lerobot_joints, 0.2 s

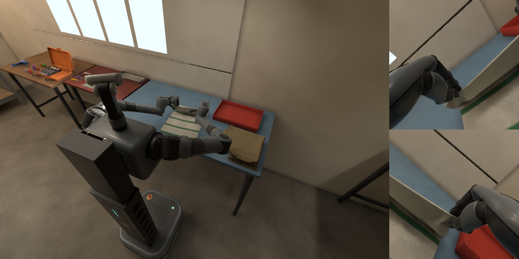R joints 50 53 -66 91 9 -35 73, 728 -137 99, 41 10 -91, 88 21 42, 0, tips 13 37 124, 24 51 125, 6 51 126, -13 47 121. L joints 55 47 -73 96 3 -54 89, 701 85 97, 42 -2 -91, -90 4 -42, 0, tips 12 -39 123, 23 -45 123, 6 -51 126, -13 -48 121. Torso joints 622. Base. Camera -324 -508 965, 66 28 -70, 40 -92 1
{"right_j1.pos": 49.9, "right_j2.pos": 52.7, "right_j3.pos": -65.7, "right_j4.pos": 91.0, "right_j5.pos": 9.4, "right_j6.pos": -34.6, "right_j7.pos": 73.1, "right_grip.pos": 0, "right_thumb_x.pos": 13.0, "right_thumb_y.pos": 36.8, "right_thumb_z.pos": 124.1, "right_index_x.pos": 23.8, "right_index_y.pos": 51.3, "right_index_z.pos": 125.2, "right_middle_x.pos": 5.6, "right_middle_y.pos": 50.8, "right_middle_z.pos": 125.7, "right_ring_x.pos": -12.6, "right_ring_y.pos": 47.4, "right_ring_z.pos": 120.9, "left_j1.pos": 55.1, "left_j2.pos": 47.5, "left_j3.pos": -73.5, "left_j4.pos": 95.6, "left_j5.pos": 3.0, "left_j6.pos": -54.1, "left_j7.pos": 88.5, "left_grip.pos": 0, "left_thumb_x.pos": 12.4, "left_thumb_y.pos": -39.2, "left_thumb_z.pos": 123.1, "left_index_x.pos": 23.3, "left_index_y.pos": -44.7, "left_index_z.pos": 122.9, "left_middle_x.pos": 5.6, "left_middle_y.pos": -51.3, "left_middle_z.pos": 126.5, "left_ring_x.pos": -12.6, "left_ring_y.pos": -48.0, "left_ring_z.pos": 121.4, "t1.pos": 621.7, "forward.pos": 0.0, "left.pos": 0.0, "turn_left.pos": 0.0}

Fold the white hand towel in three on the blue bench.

{"right_j1.pos": 46.9, "right_j2.pos": 52.5, "right_j3.pos": -64.2, "right_j4.pos": 91.7, "right_j5.pos": 5.1, "right_j6.pos": -34.1, "right_j7.pos": 75.0, "right_grip.pos": 0, "right_thumb_x.pos": 20.3, "right_thumb_y.pos": 69.7, "right_thumb_z.pos": 109.2, "right_index_x.pos": 21.9, "right_index_y.pos": 30.5, "right_index_z.pos": 115.6, "right_middle_x.pos": 5.6, "right_middle_y.pos": 39.0, "right_middle_z.pos": 119.2, "right_ring_x.pos": -12.3, "right_ring_y.pos": 47.4, "right_ring_z.pos": 120.8, "left_j1.pos": 53.5, "left_j2.pos": 47.5, "left_j3.pos": -73.6, "left_j4.pos": 96.4, "left_j5.pos": -0.1, "left_j6.pos": -54.4, "left_j7.pos": 90.1, "left_grip.pos": 0, "left_thumb_x.pos": 20.5, "left_thumb_y.pos": -68.4, "left_thumb_z.pos": 109.6, "left_index_x.pos": 21.7, "left_index_y.pos": -30.8, "left_index_z.pos": 115.7, "left_middle_x.pos": 5.6, "left_middle_y.pos": -38.8, "left_middle_z.pos": 119.7, "left_ring_x.pos": -12.2, "left_ring_y.pos": -47.9, "left_ring_z.pos": 121.4, "t1.pos": 621.8, "forward.pos": 0.0, "left.pos": 0.0, "turn_left.pos": 0.0}
